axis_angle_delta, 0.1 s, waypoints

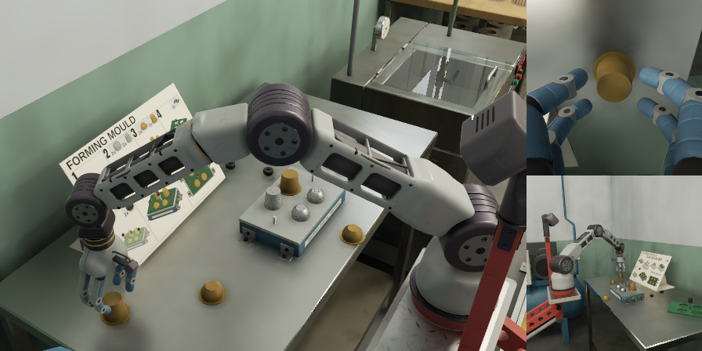R 879 360 66, 1 0 -100, 0 100 0, 51, tips 18 -34 146, 18 33 147, -18 33 147, -18 -33 147. Base. Camera 185 892 981, 42 -68 -60, -85 -52 0

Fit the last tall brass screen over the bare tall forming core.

position: 0.1 -0.1 -2.4; rotation: 0.37 -0.83 0.42 0.1; gripper: 4.8; thumb: 0.0 0.2 0.0; index: 0.0 -0.2 0.0; middle: 0.0 -0.2 0.0; ring: 0.0 0.2 0.0
base: 0.0 0.1 0.0
